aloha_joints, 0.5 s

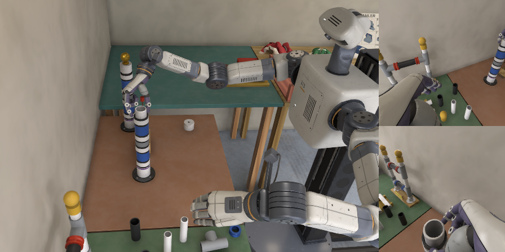R joints 74 14 -28 52 67 -78 12, 740 -88 318, -17 55 -82, 95 32 1, 30, tips 15 16 124, 15 79 125, 6 44 74, -10 41 65, -21 39 59. L joints 75 69 -47 75 109 -80 6, 576 416 368, -10 -52 -85, -98 20 -1, 96, tips 15 12 123, 21 -106 124, 4 -106 125, -13 -107 122, -28 -104 102. Torso joints 627. Camera 783 916 1015, -18 -78 -61, -98 19 5
[1.318, 1.200, -0.826, 1.311, 1.896, -1.399, 0.100, 1.00, 0.015, 0.012, 0.123, 0.021, -0.106, 0.124, 0.004, -0.106, 0.125, -0.013, -0.107, 0.122, -0.028, -0.104, 0.102, 1.288, 0.245, -0.493, 0.903, 1.169, -1.370, 0.210, 0.32, 0.015, 0.016, 0.124, 0.015, 0.079, 0.125, 0.006, 0.044, 0.074, -0.010, 0.041, 0.065, -0.021, 0.039, 0.059, 0.627]

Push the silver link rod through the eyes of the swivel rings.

[1.317, 1.200, -0.825, 1.310, 1.896, -1.399, 0.100, 1.00, 0.015, 0.012, 0.123, 0.021, -0.106, 0.124, 0.004, -0.106, 0.125, -0.013, -0.107, 0.122, -0.028, -0.104, 0.102, 1.181, 0.428, -0.411, 1.129, 1.130, -1.379, 0.428, 0.21, 0.015, 0.026, 0.123, 0.016, 0.068, 0.124, 0.006, 0.044, 0.073, -0.010, 0.041, 0.066, -0.021, 0.039, 0.059, 0.627]
